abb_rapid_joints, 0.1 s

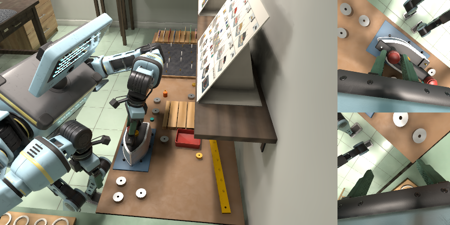R joints 141 51 -86 127 -72 97 5, 405 -200 109, -1 0 -100, 95 -30 -1, 97. L joints 144 20 -85 96 121 -92 120, 449 19 167, -20 -16 -97, -66 75 1, 33. Torso joints 255. Base. Camera 882 -586 862, -31 70 -65, 92 40 -1
T_ROB_R: MoveAbsJ [141.0,50.8,-85.9,127.3,-72.4,96.7,5.1], vmax, fine, tool0;
T_ROB_R: g_MoveTo 97.3;
T_ROB_L: MoveAbsJ [143.8,20.4,-85.2,95.6,120.9,-92.3,120.1], vmax, fine, tool0;
T_ROB_L: g_MoveTo 33.4;
Set_torso [255.2];
Set_base [0.0,0.0,0.0];

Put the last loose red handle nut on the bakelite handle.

T_ROB_L: MoveAbsJ [143.8,20.5,-85.1,95.7,120.9,-92.3,120.1], vmax, fine, tool0;
T_ROB_L: g_MoveTo 39.1;
